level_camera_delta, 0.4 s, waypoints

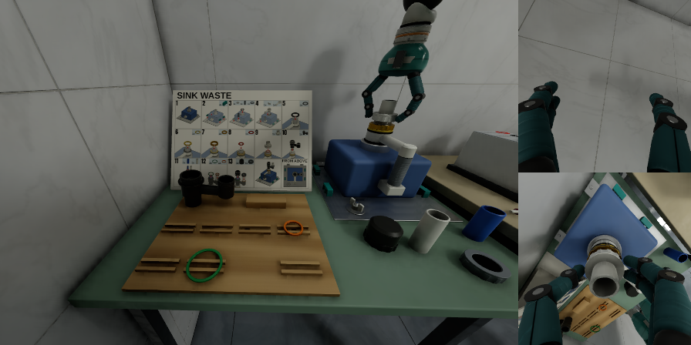R 331 81 472, -1 100 -1, 68 0 -73, 55, tips 0 -37 146, 12 35 146, -12 35 146. L -145 -619 117, -77 10 63, 20 97 10, 126, tips 0 75 145, 12 -74 147, -12 -74 147. Base. Head -27 29. Camera 282, 0 48 88, 100 0 0

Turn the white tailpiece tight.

R500500500500430500501t500500500i500501500m500501500 B500500500
